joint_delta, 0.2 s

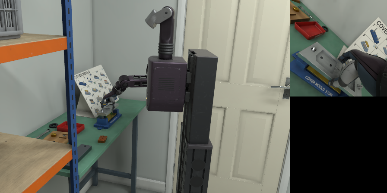R joints -39 61 29 122 43 -58 36, 358 -408 87, 1 1 -100, 97 -25 0, 52, tips 13 6 105, 19 70 105, 5 70 105, -8 36 47, -18 35 42. Torso joints 691. Base. Camera 123 1184 663, 1 -96 -30, -100 -2 4

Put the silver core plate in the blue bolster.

R510493473486484518499485t502533494i499482497m500484496r500499500l501499501 B500500500
